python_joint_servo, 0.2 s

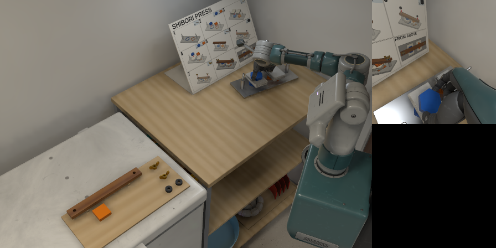R joints 89 96 -97 90 51 -77 105, 389 -676 60, 19 -3 -98, -17 -98 -1, 28, tips 15 17 124, 16 74 125, 6 45 63, -10 43 56, -22 42 51. Torso joints 651. Base. Camera 116 753 1179, 27 -66 -70, -92 -38 0
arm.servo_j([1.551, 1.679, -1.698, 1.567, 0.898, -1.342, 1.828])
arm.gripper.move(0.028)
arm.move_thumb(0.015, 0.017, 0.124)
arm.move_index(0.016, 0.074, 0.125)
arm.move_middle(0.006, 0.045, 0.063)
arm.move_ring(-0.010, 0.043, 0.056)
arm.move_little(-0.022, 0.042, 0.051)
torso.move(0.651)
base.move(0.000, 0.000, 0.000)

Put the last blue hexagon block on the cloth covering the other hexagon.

arm.gripper.move(0.013)
arm.move_thumb(0.016, 0.026, 0.123)
arm.move_index(0.016, 0.065, 0.124)
arm.move_middle(0.006, 0.044, 0.063)
arm.move_little(-0.021, 0.041, 0.051)
